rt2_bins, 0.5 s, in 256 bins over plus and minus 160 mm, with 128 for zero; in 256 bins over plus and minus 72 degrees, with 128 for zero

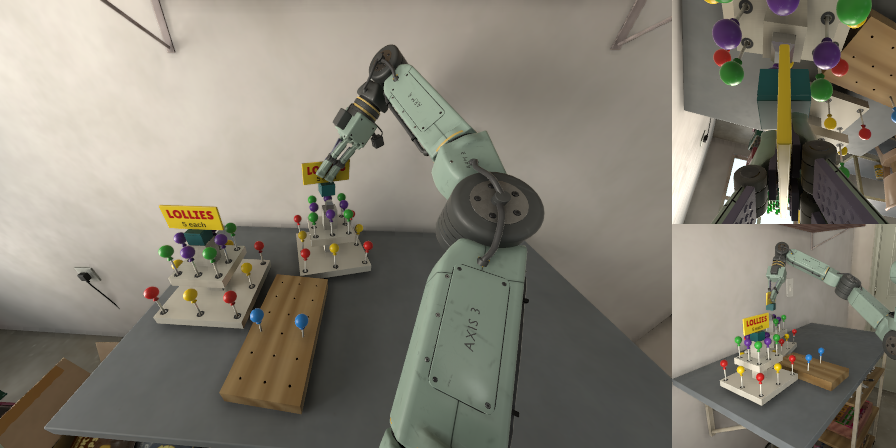R 717 266 283, -32 47 -82, -76 -65 -7, 4. Base. Camera 238 35 472, 77 33 -54, 39 -92 0

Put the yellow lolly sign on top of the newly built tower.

0 135 127 119 125 133 121 255 128 128 128
